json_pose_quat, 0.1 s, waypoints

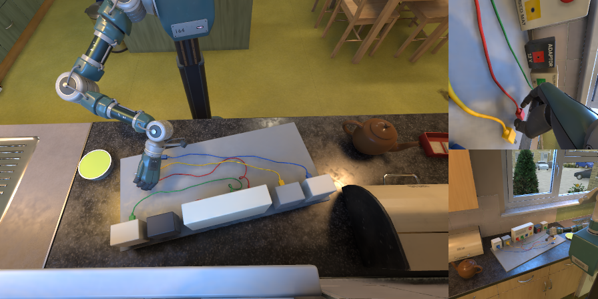R 563 -277 35, 0 -66 -75, 100 -1 0, 15, tips 15 26 124, 15 67 125, 7 44 74, -10 40 66, -21 39 59. Base. Camera 875 -23 769, -45 8 -89, 23 97 -3
{"arm": {"position": [0.563, -0.277, 0.035], "rotation": [0.247, 0.665, 0.660, -0.249], "gripper": 0.015, "thumb": [0.015, 0.026, 0.124], "index": [0.015, 0.067, 0.125], "middle": [0.007, 0.044, 0.074], "ring": [-0.010, 0.040, 0.066], "little": [-0.021, 0.039, 0.059]}, "base": [0.000, 0.000, 0.000]}

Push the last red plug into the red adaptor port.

{"arm": {"position": [0.562, -0.279, 0.033], "rotation": [0.250, 0.662, 0.662, -0.247], "gripper": 0.009, "thumb": [0.014, 0.029, 0.124], "index": [0.015, 0.062, 0.125], "little": [-0.021, 0.040, 0.058]}}
